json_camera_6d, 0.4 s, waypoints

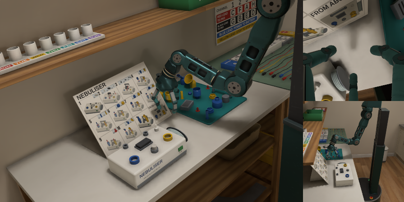R 83 24 1474, 14 88 46, 98 -5 -20, 77, tips 0 -47 153, 40 23 153, -40 23 152. Base. Camera 827, -13 -88 -47
{"arm": {"position": [0.083, 0.024, 1.474], "rotation": [0.148, -0.473, 0.869, 0.979, -0.052, -0.195], "gripper": 0.077, "thumb": [0.000, -0.047, 0.153], "index": [0.040, 0.023, 0.153], "middle": [-0.040, 0.023, 0.152]}, "base": [0.000, 0.000, 0.000]}

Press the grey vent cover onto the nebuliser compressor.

{"arm": {"position": [0.170, -0.018, 1.602], "rotation": [0.410, -0.472, 0.780, 0.903, 0.090, -0.420], "gripper": 0.078, "thumb": [0.000, -0.048, 0.153], "index": [0.041, 0.023, 0.153], "middle": [-0.041, 0.023, 0.152]}, "base": [0.000, 0.000, 0.000]}
